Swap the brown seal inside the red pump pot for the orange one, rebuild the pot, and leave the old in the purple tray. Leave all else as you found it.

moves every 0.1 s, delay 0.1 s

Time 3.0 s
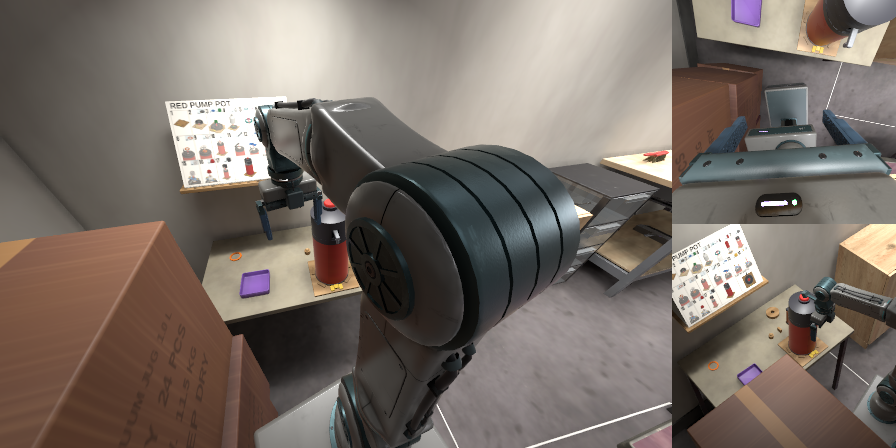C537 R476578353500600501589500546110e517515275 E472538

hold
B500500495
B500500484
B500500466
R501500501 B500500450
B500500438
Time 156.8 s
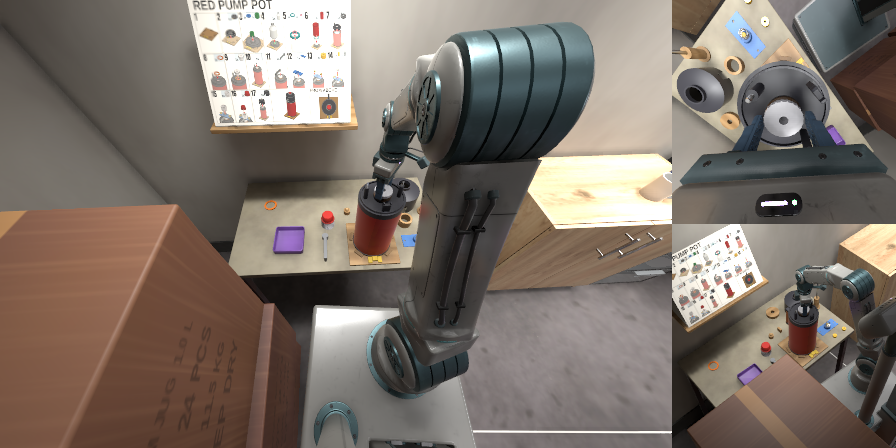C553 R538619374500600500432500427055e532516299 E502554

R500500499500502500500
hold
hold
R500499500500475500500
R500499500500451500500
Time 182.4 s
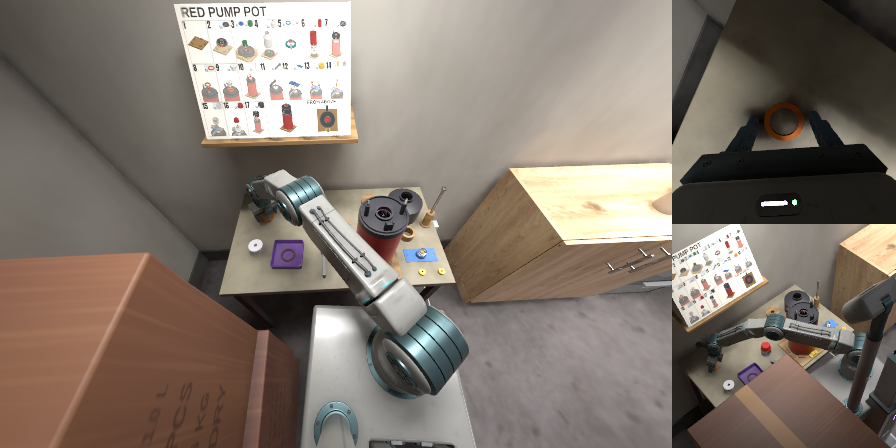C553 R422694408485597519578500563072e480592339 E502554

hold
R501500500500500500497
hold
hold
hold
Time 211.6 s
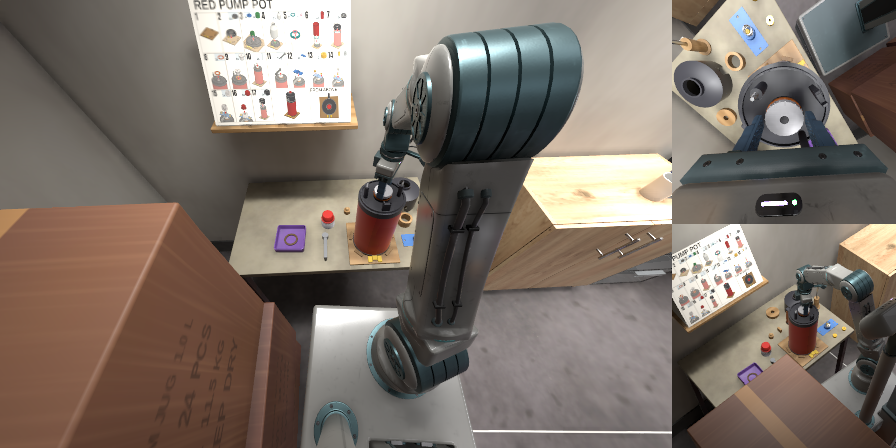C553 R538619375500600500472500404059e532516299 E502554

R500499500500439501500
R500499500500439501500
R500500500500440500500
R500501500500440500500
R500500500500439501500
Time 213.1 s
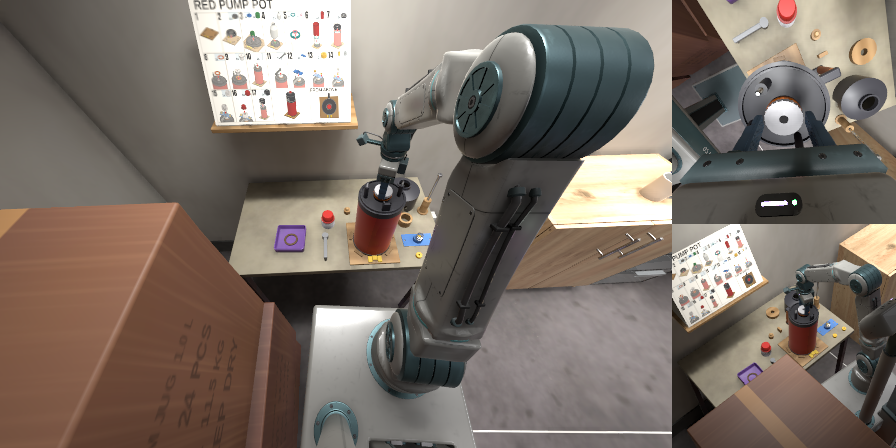C553 R538619375500600500512500599059e543516300 E502554

R501500500501440501500
R500502500501440501500
R500505499500440500500
R500505500500439500500
R500501500501443500486
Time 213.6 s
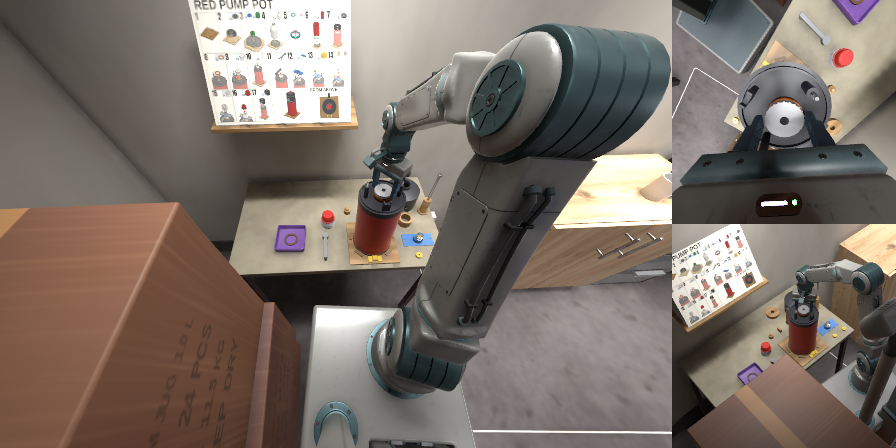C553 R538620375500600499417500556059e547516300 E502554

R500499500501464501500
R500499500500487500500
R500499500500498500500
hold
hold
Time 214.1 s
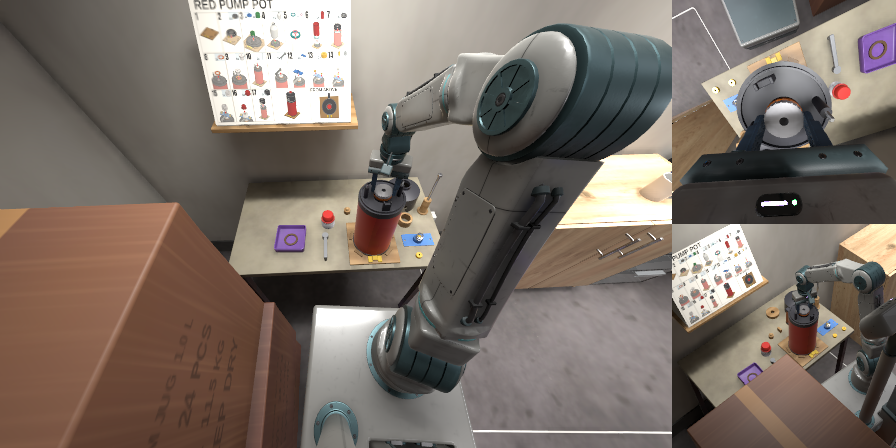C553 R539620375500600500404500526054e548516300 E502554

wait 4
R501498500
hold
hold
hold
R500498499500525500500
R500499499500549500500
R500499500500560500500
R500499500500560500500
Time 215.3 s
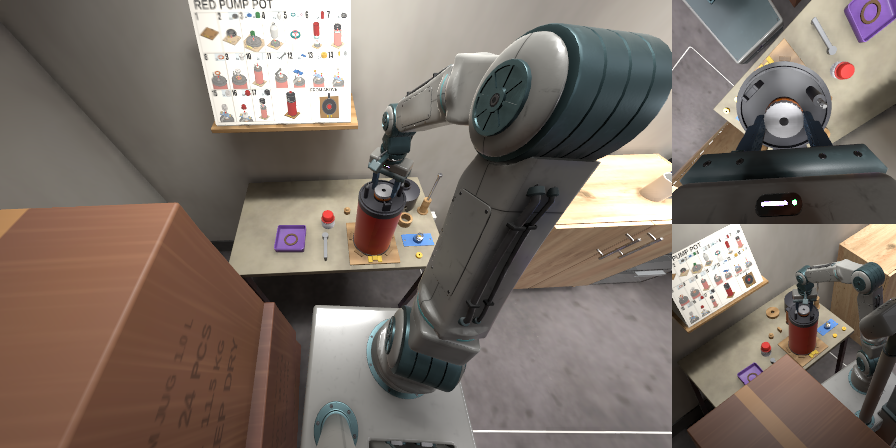C553 R539620375500600500433500574054e546516300 E502554

R500499500500560500500
R500499500499561500500
R501499500499561499500
R501499499499560499500
R501499499499560499500
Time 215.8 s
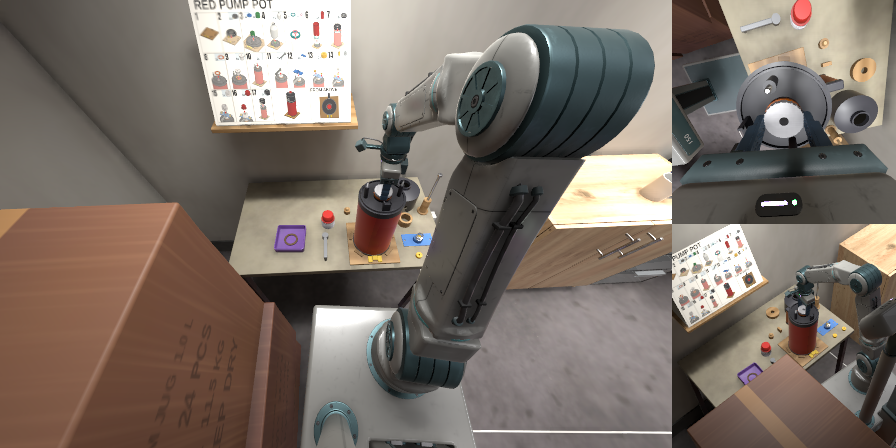C553 R538620375500600500535500594054e542516300 E502554

R500499499499561500500
R500499500499561500500
R500499500499560500500
R501499500499560500500
R501499499499561500500
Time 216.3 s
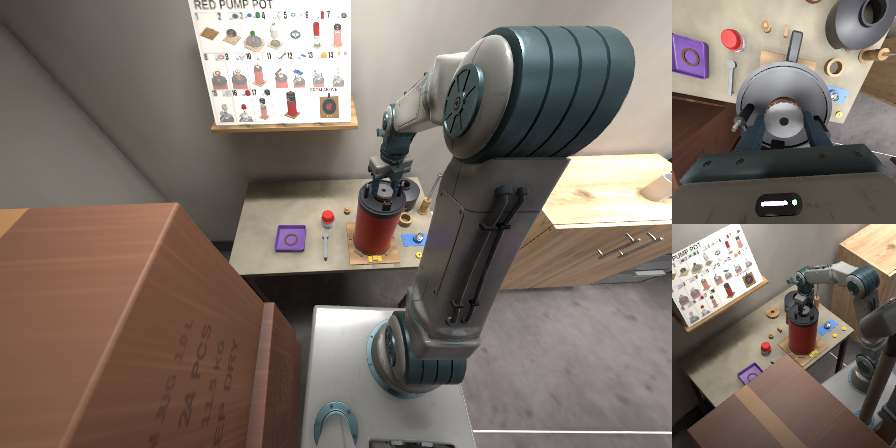C553 R539620375500600501599500512054e539516300 E502554

R500499499499561500500
R500499500499561500500
R500499500499561500500
R501499500499560500500
R501499499500560500500
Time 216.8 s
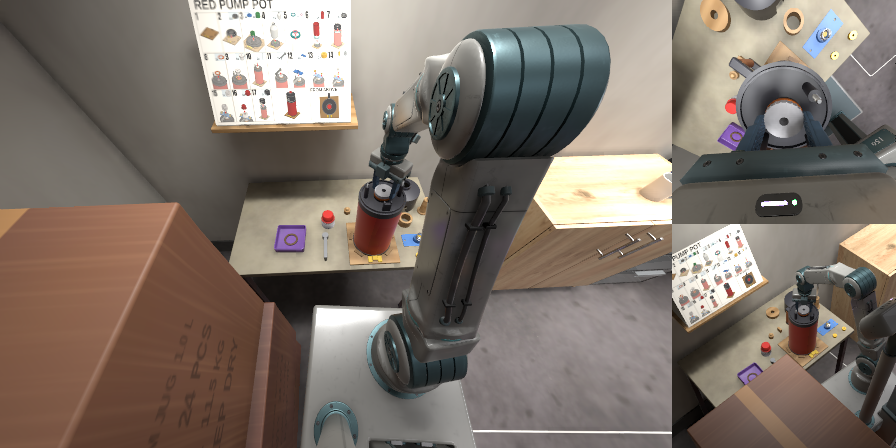C553 R538621375500600500555500417054e535516300 E502554

R501499499500561499500
R500499500499561499500
R500499500499560500500e488501501
R500499500499560500500
R500499499499561499500
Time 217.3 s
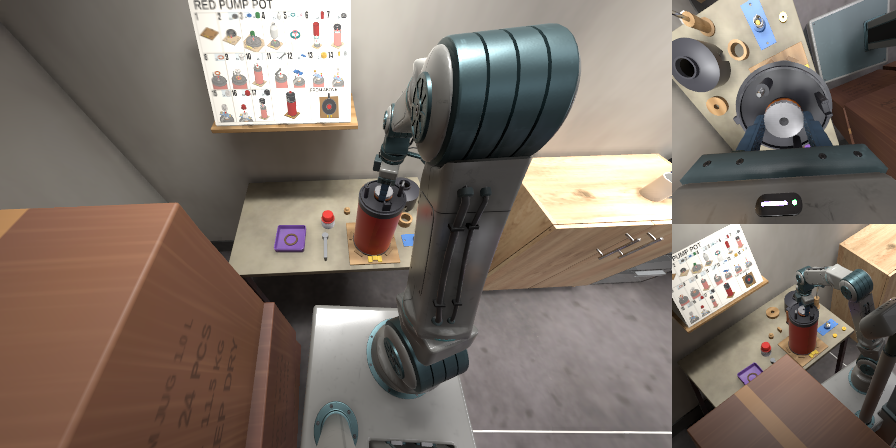C553 R539621375500600500451500413054e530517300 E502554

R500499499499561500500
R500499499499556500510
R500499500499536500506
R501499500500514500500
hold
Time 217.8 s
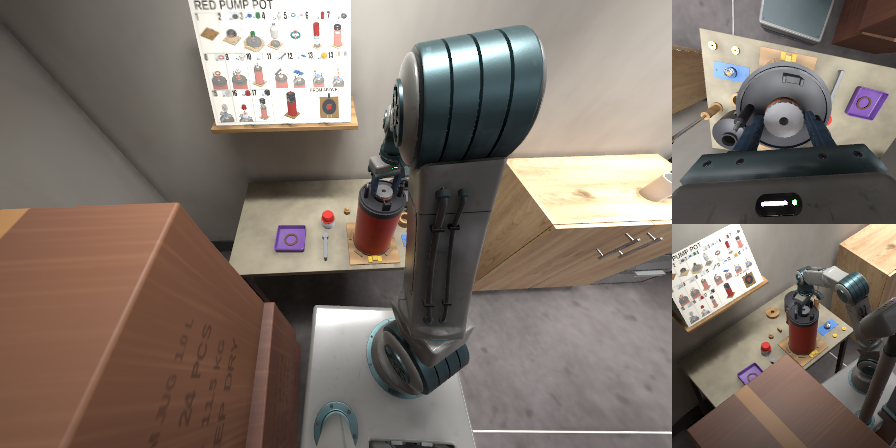C553 R539621375500600500404500472060e527517300 E502554

R500499499500496500500
R499497500499475500500
R500495500500453500500
R501496500500442500500
R500498499500440500500
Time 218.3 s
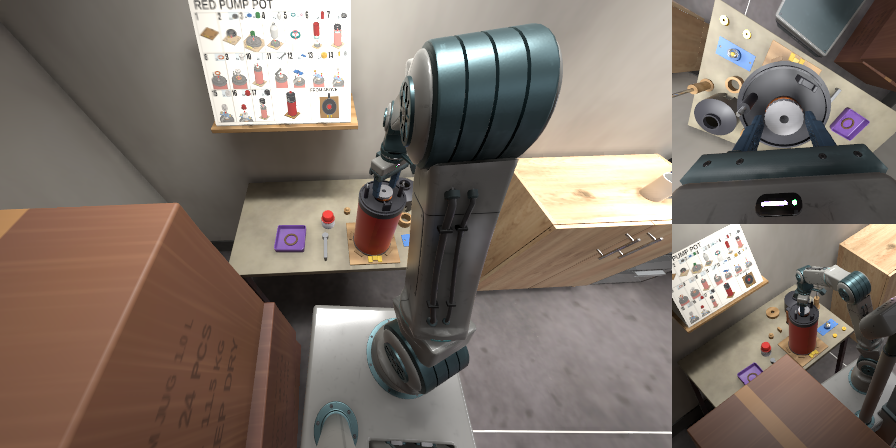C553 R539619375500600500434500425060e529516300 E502554

R499500500500439501500
R500500500500439501500
R501500500500440500500
R500500500500440500500
R500500500500439500500
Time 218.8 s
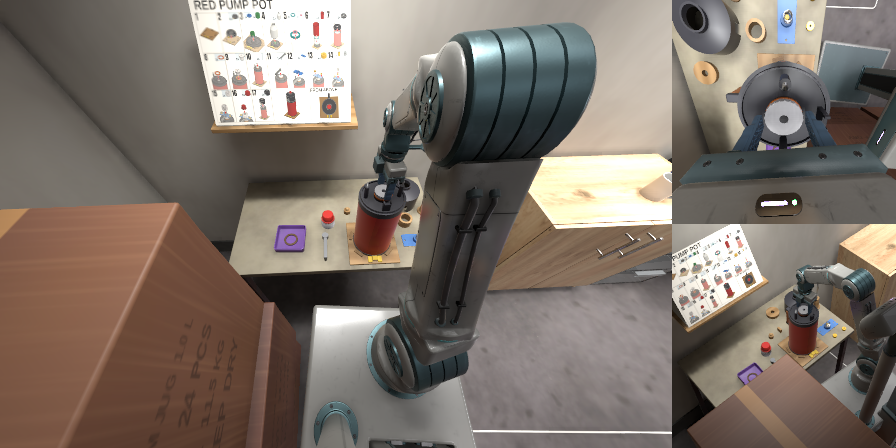C553 R539619375500600500537500407060e534516299 E502554

R500500500500439501500
R500500500500440500500
R500500500500440500500
R500500500500440500500
R500500500500439500500
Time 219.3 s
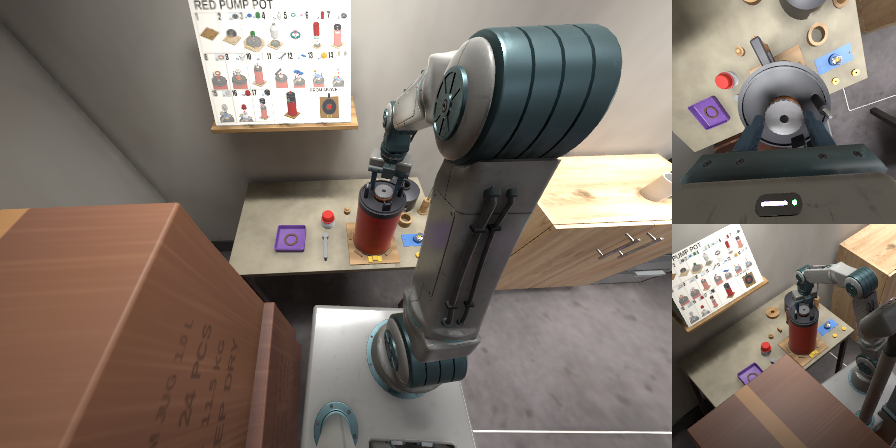C553 R539619375500600500600500491060e537516299 E502554

R500500500500439501500
R500500500500440501500
R501500500500440500500
R500500500500440500500
R500500500500439500500
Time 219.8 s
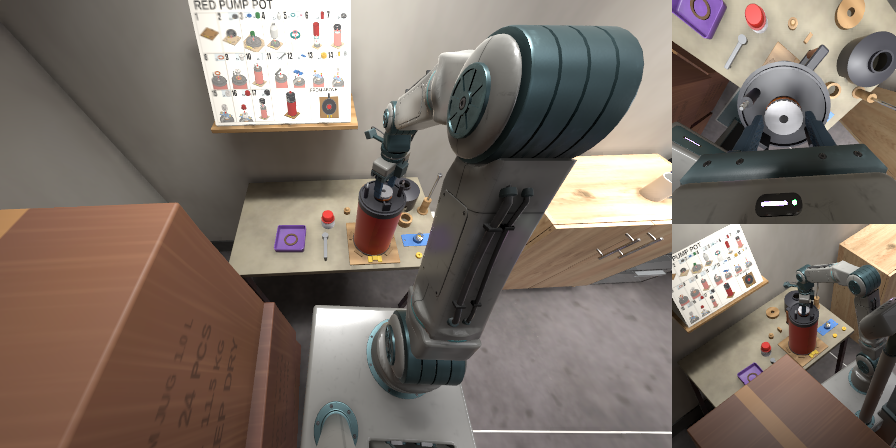C553 R539619375500600500554500584060e541516300 E502554

R500500500500439500500
R500500499500440501500
R500500500500440501500
R500503500501439501500
R500505500501439500500
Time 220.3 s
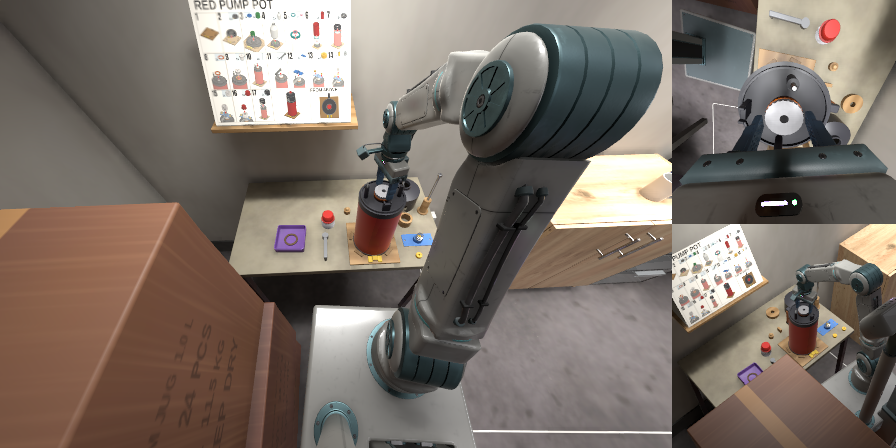C553 R539620375500600500449500586060e544516300 E502554

R500504499500440500500
R500501500500444500486
R500499501500464501500
R500499500501486501500
hold
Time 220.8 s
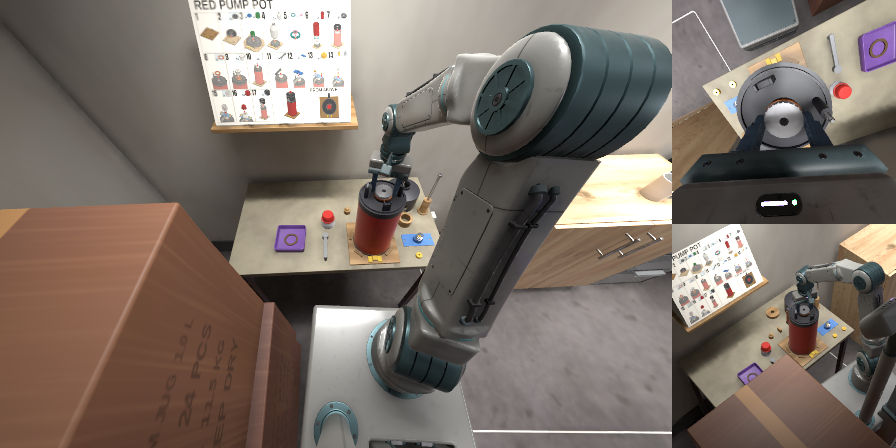C553 R539621375500600500404500526054e547517300 E502554

hold
hold
R500500500500524500500
R500500500500547500500
R500500500500557500500
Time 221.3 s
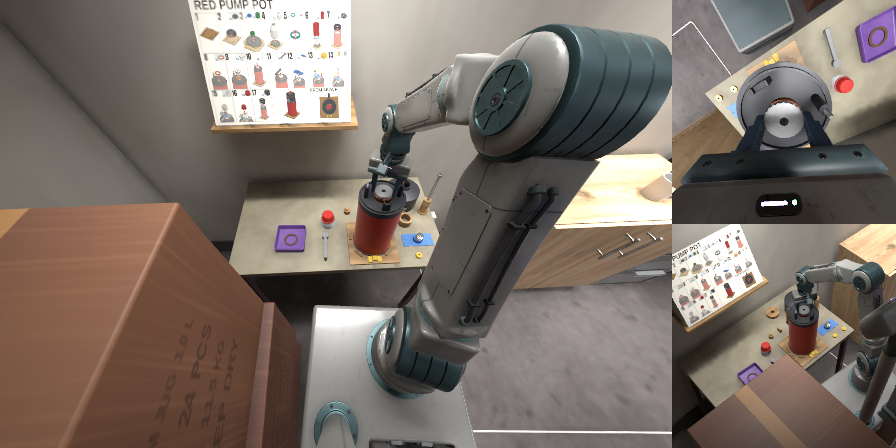C553 R539621375500600500417500556054e546516300 E502554

R500500500500557500500
R500500500500557500500
R500500500500557500500
R500500500500557500500
R500500500500557499500
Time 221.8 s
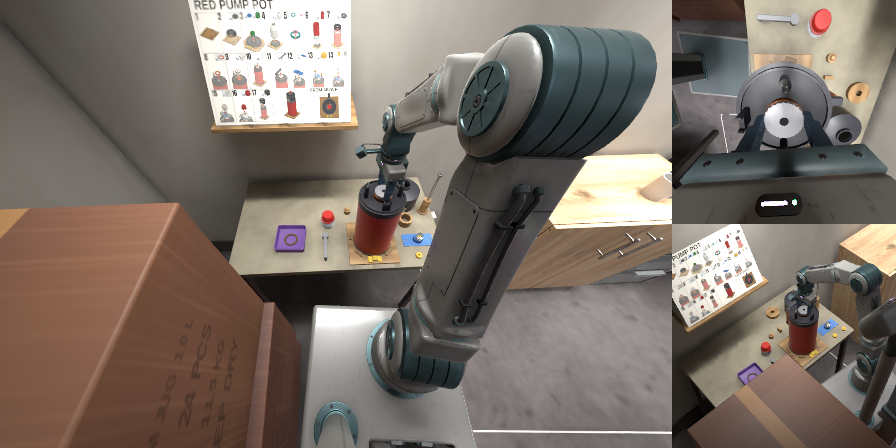C553 R538621375500600500506500600054e543516300 E502554

R501500500499557499500
R501500500499557500500
R500500499500558500500
R500500499500558500500
R500500499499557500500
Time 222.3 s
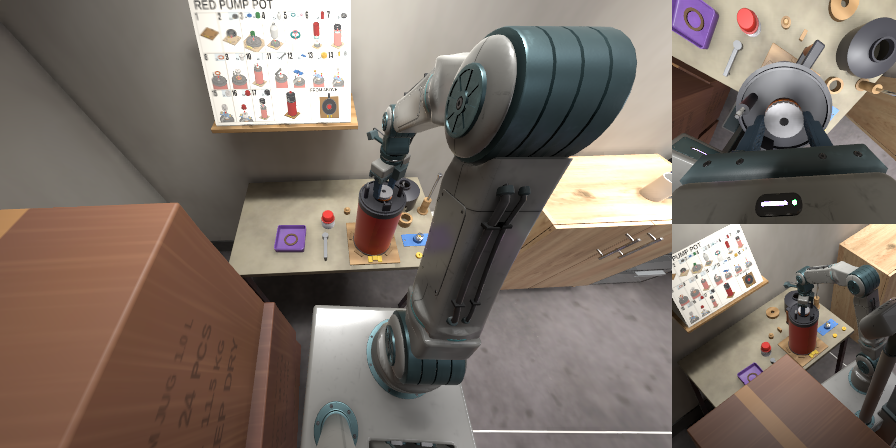C553 R538621375500600500589500545054e539516300 E502554

R500500499499557500500
R500500499499557500500
R500500499499558500500
R500500500500559500500
R500500500500481500500
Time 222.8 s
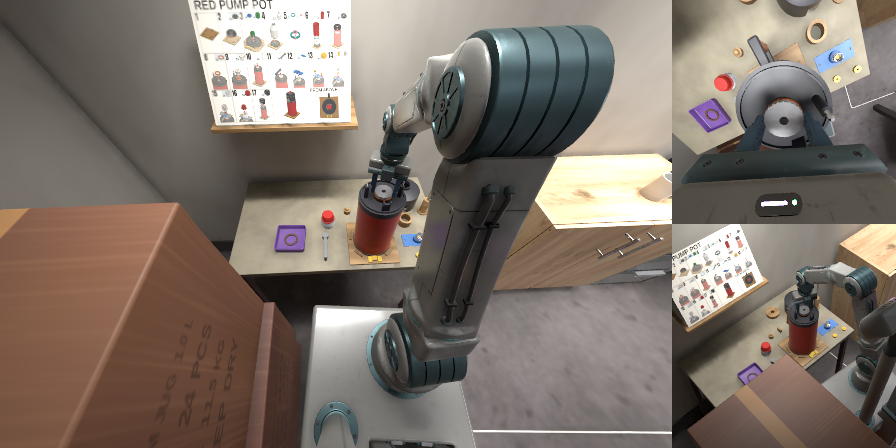C553 R539621375500600500585500448056e536516300 E502554

hold
hold
hold
hold
R501500500500498500506
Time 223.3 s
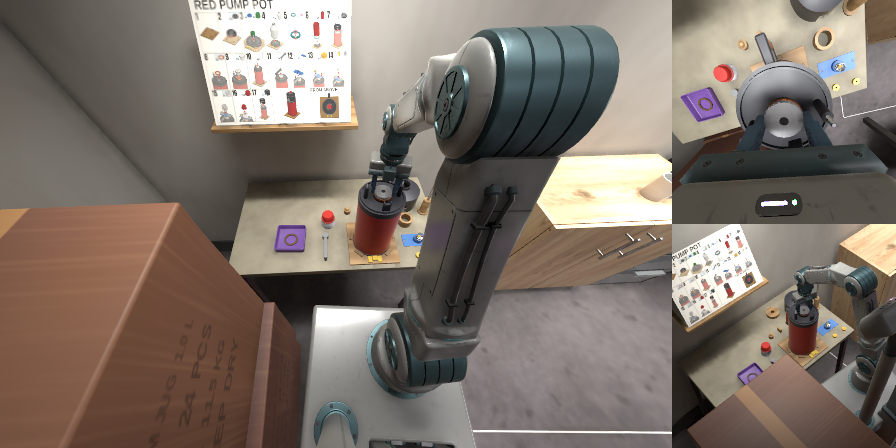C553 R538621375500600500598500481054e537516300 E502554

hold
hold
R500500500
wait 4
R500501500
hold
hold
R500488500
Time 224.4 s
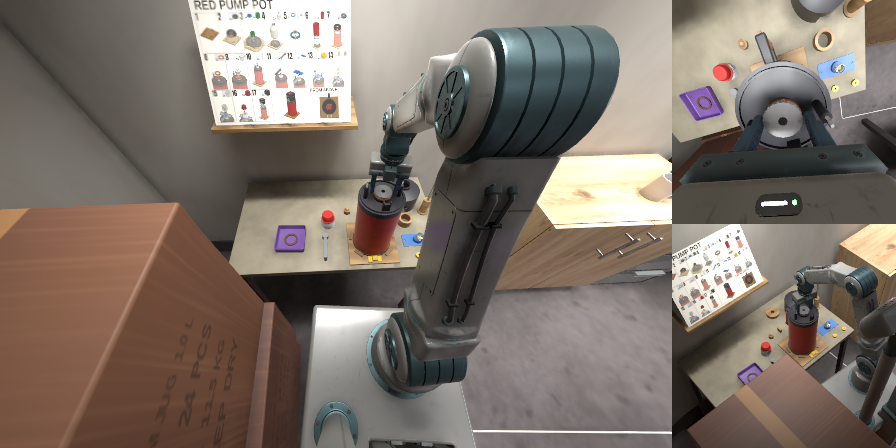C553 R539621375500600500598500482060e537516300 E502554

R500476500500500499500
R500470500
R502472502500501500500
R511478508
R521483515500501500494
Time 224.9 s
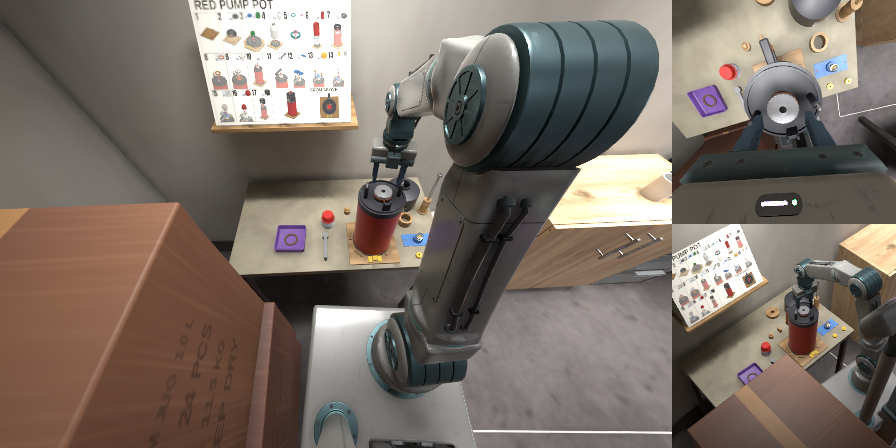C553 R540608376500600500598500481060e538514296 E502554

R532489524500502500500
R540494530500503500493
R544505532499504500500
R544515531500505500493
R542522530500505500500
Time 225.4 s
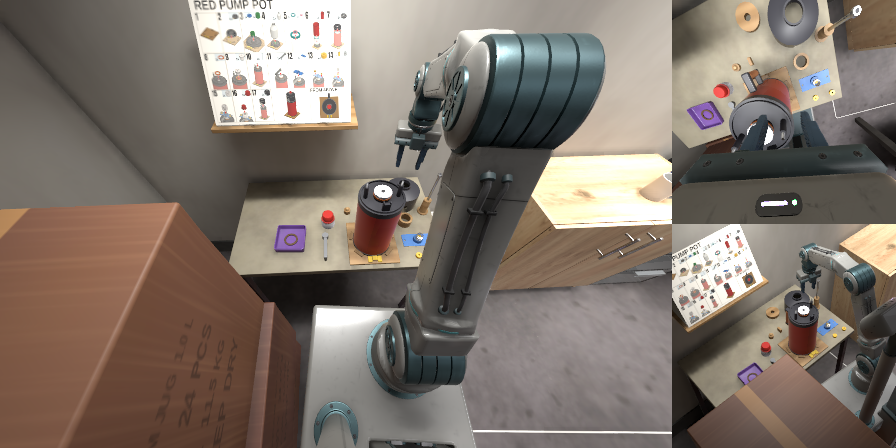C553 R560607390500600499597499476040e543520310 E502554

R543523529501505500493
R544522528501505500500
R545520528501505500500
R545518528500505500500
R545518527500505499500
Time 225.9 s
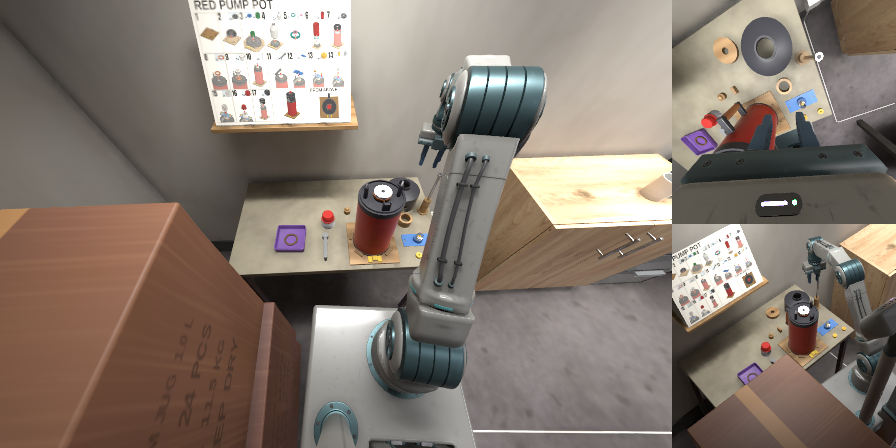C553 R583618406500600499594500467033e553534328 E502554

R544518526501504499500
R540518524501503500500
R529518518
R517519510
R506520504
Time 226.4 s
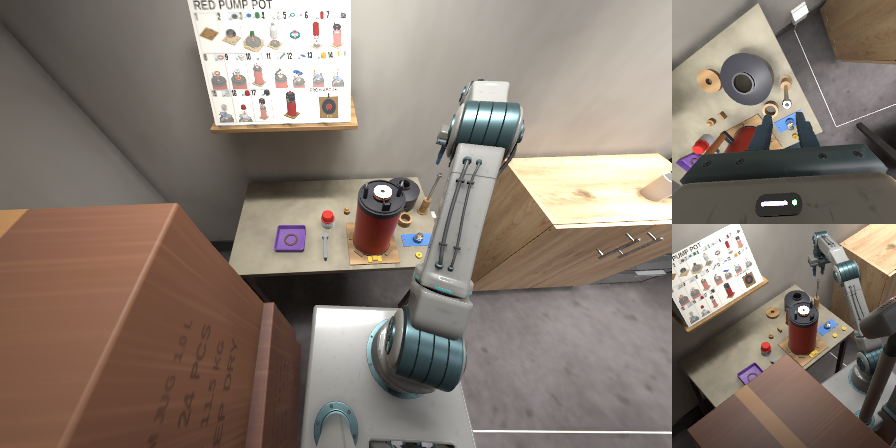C553 R601628416500600499593500463033e564549339 E502554

R501521501
R500515500
hold
hold
R499500500500501500500
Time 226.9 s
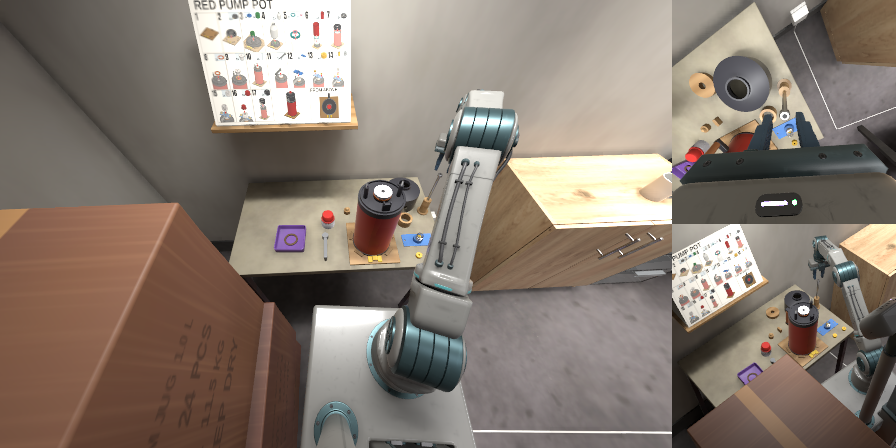C553 R601634416500600500593500463033e564551341 E502554

R499500500
R500504499
R500510499
R500515499
R500515500
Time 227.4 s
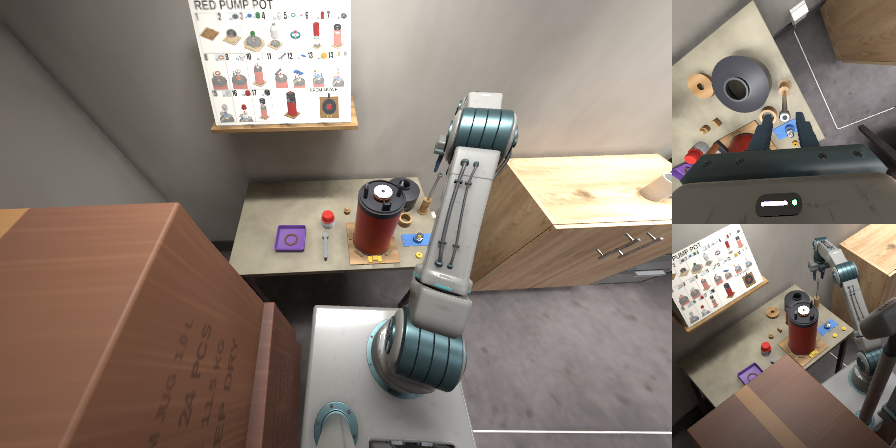C553 R601638416500600500593500462033e564552341 E502554

R500510499
hold
R500501500
hold
R499500500500500500476
hold
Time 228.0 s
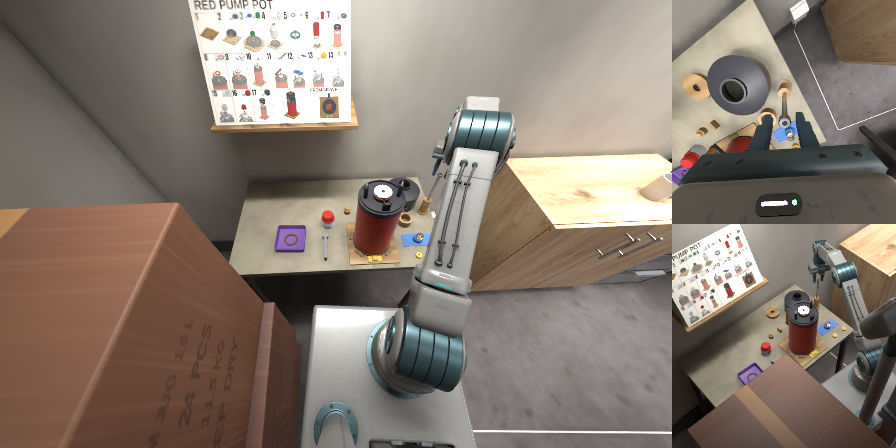C553 R601640416500600500593500462033e564553342 E502554

hold
hold
hold
hold
R500490500500500500504
R500479500
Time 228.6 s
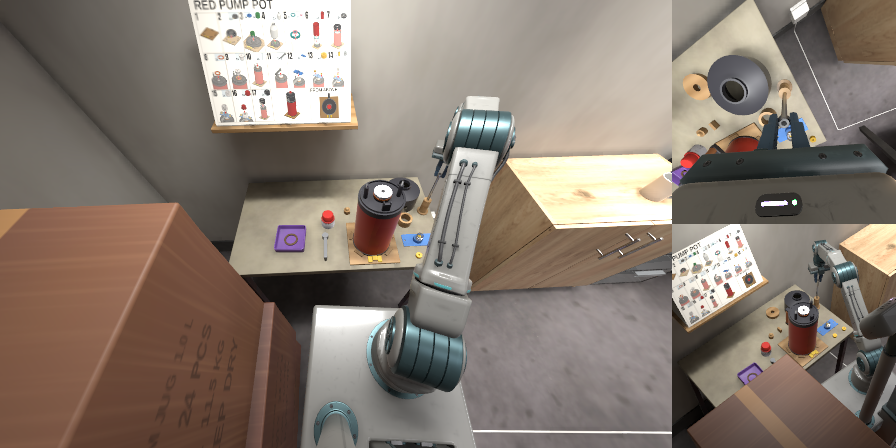C553 R601639416500600500593500462016e564552341 E502554

R500472500
R500472500
R501472500
R501471500
R500469500
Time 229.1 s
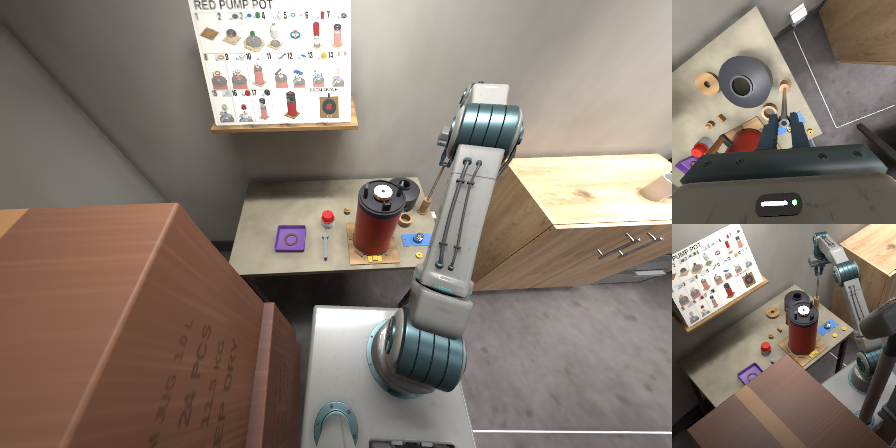C553 R601624416500600500593500462016e564548338 E502554

R499469500
R496472498
R492475494
R482472488500499500500
R472466483500498500500
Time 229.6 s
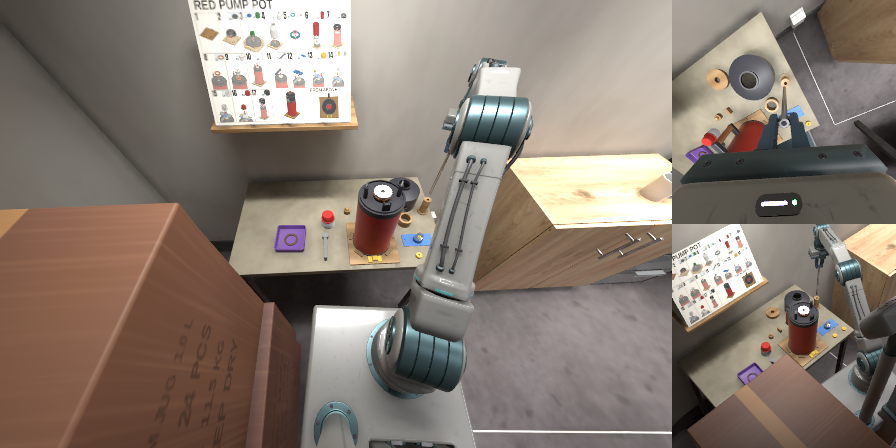C553 R597610413500600500593500462016e561542334 E502554

R466459484500497500500
R465457488500496500500
R467455492499496500500
R467454495499496500500
R466454494500496501500
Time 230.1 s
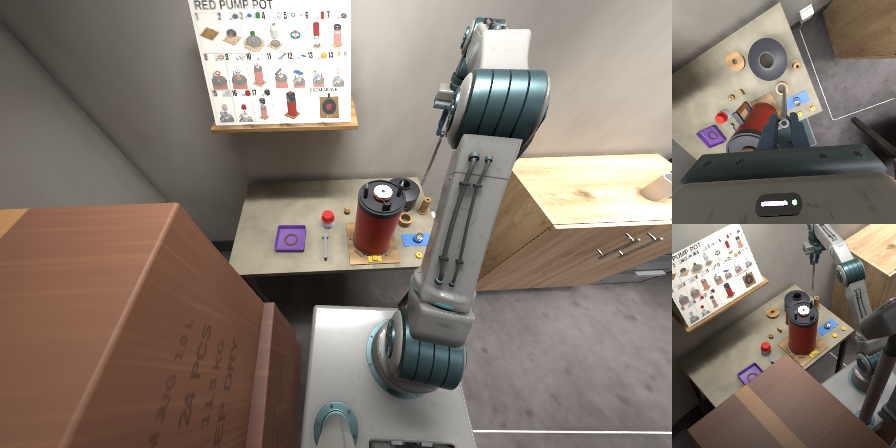C553 R580587407501600500595499469016e552531324 E502554

R465456491500496501500
R464459484500496500500
R463463478500496500500
R462468472499496500500
R462472467499496500500
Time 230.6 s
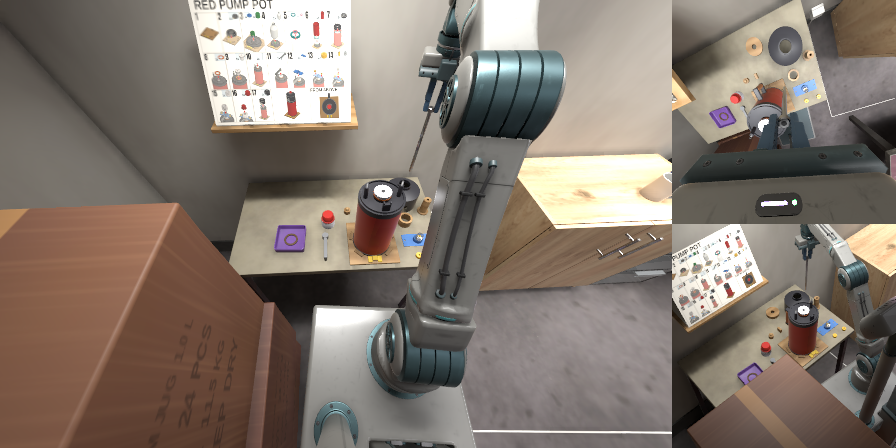C553 R561566398501600500597500475016e544522313 E502554

R462477464500497500500
R463480462500497500500
R465484462500497500500
R468490465499498501500
R477498474499499501500
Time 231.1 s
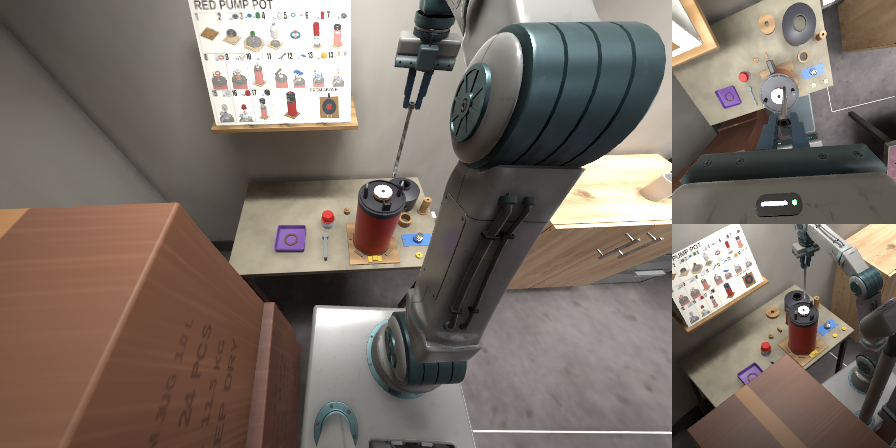C553 R542557379500600500598500481016e539513293 E502554

R487507485499499500500
R495516494
R498520498
R500514499
hold
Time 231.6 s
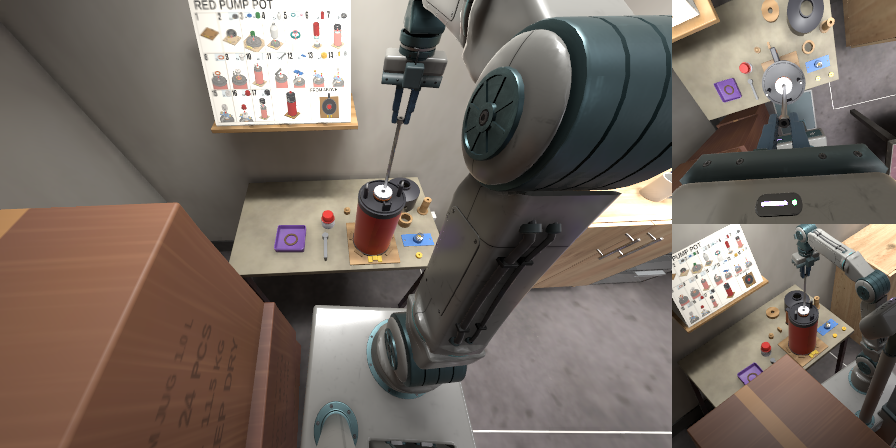C553 R538564375501600499598499481016e538512288 E502554

hold
hold
R500501501
R499503501
R498505501
R498505501
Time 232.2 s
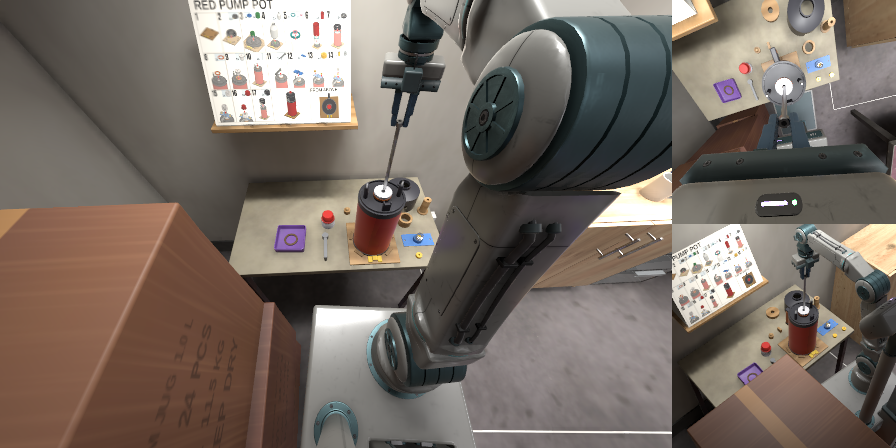C553 R538565375500600500598499481016e538512288 E502554

R499505501
R500505500
R501505500
R501504500
R500505500
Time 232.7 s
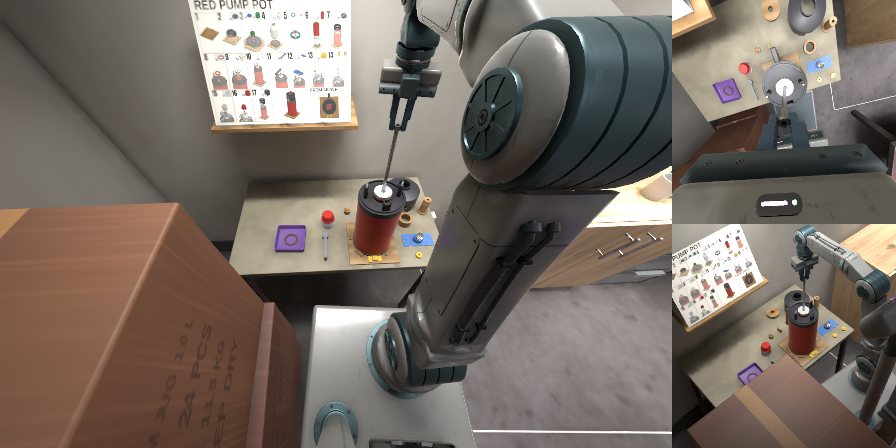C553 R538567375500600500598499481016e538512288 E502554

R500505500
R500504499
hold
R500500500
hold
hold
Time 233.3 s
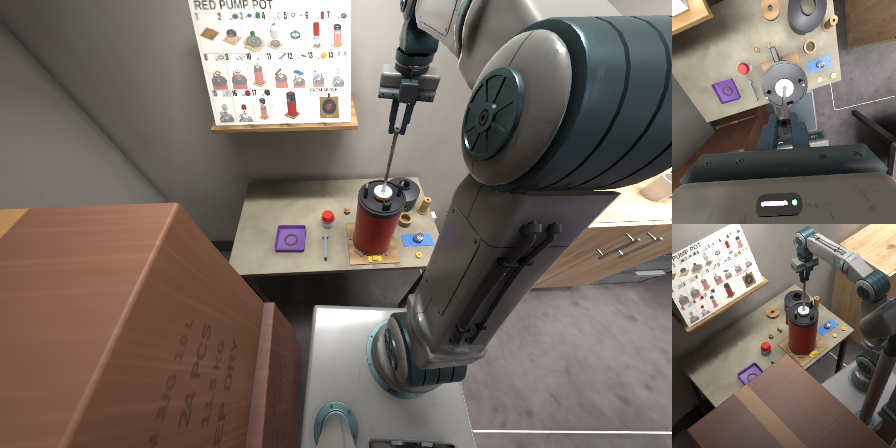C553 R538569375500600500598499481016e538512288 E502554

R500512500
R501524500
R501535500
R501541499
R501544499
